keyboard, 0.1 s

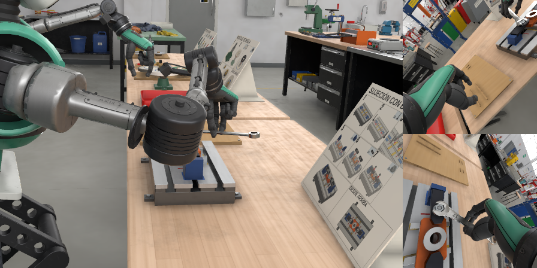R 49 329 1197, 9 100 0, 39 -4 92, 12, tips 16 33 124, 23 60 125, 7 60 125, -10 43 56, -22 42 51. L -184 243 1550, 1 100 0, -99 1 12, 17, tips 15 -25 124, 15 -69 125, 6 -43 74, -10 -40 66, -21 -39 60. Base. Camera 437, 1 27 96, 100 -4 0

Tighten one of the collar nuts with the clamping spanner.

R> s1 e1 x12
